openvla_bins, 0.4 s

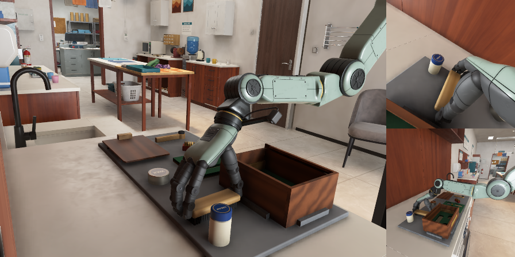R 44 155 646, 6 99 14, -80 14 -59, 115, tips 19 -15 146, 27 131 146, 5 131 147, -16 127 145. Base. Camera 371, 4 -96 -28

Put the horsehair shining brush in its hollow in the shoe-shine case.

129 107 122 128 130 128 248 128 128 128 128 128 128 128 128 128 128 128 128 128 128 128
